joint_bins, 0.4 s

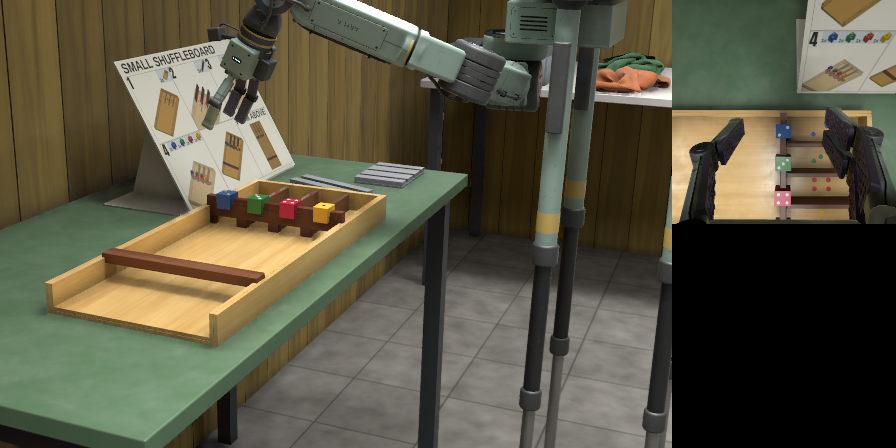R joints -97 99 70 72 77 87 20, 617 516 211, 44 0 -90, 1 -100 0, 83. Torso joints 608. Base. Camera -248 1984 543, 38 -87 -30, -91 -41 1

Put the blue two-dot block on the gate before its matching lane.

127 129 125 127 126 128 129 177 128 128 128 128
